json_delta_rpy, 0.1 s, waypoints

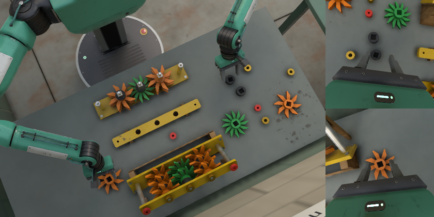R 685 -281 63, 50 -4 -86, -9 -100 -1, 57. L 517 371 77, 50 -1 -86, -2 -100 0, 57. Base. Camera 712 -59 1367, -14 8 -99, 43 90 1

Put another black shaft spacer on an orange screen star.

{"right": {"position": {"x": -0.1, "y": -0.5, "z": -0.2}, "rotation": {"roll": 0.0, "pitch": 0.1, "yaw": 0.0}}, "left": {"position": {"x": 3.4, "y": 7.7, "z": -19.1}, "rotation": {"roll": 0.1, "pitch": -0.1, "yaw": 0.0}}, "base": {"forward": -0.1, "left": 0.0, "turn_left": 0.0}}
